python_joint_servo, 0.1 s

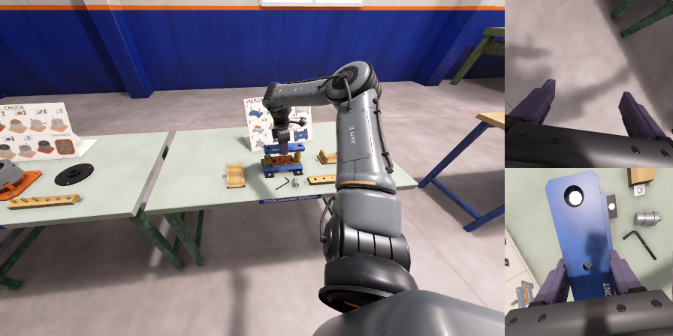R joints -4 121 -35 76 -68 33 49, 233 -767 1007, -16 -7 -98, -40 92 0, 56. L joints 40 29 -52 91 -72 -40 -77, 502 97 744, 23 -25 -94, -36 -92 16, 94. Torso joints 367. Base. Head -73 43. Camera 184 -78 1506, 21 -70 -68, -96 -29 0
right.servo_j([-0.073, 2.118, -0.614, 1.327, -1.185, 0.585, 0.857])
right.gripper.move(0.056)
left.servo_j([0.693, 0.503, -0.915, 1.581, -1.253, -0.700, -1.348])
left.gripper.move(0.094)
torso.move(0.367)
base.move(0.000, 0.000, 0.000)
head.move(-1.278, 0.752)

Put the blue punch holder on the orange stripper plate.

right.servo_j([-0.081, 2.096, -0.612, 1.326, -1.173, 0.562, 0.863])
right.gripper.move(0.046)
left.servo_j([0.693, 0.499, -0.916, 1.578, -1.250, -0.701, -1.349])
head.move(-1.276, 0.752)
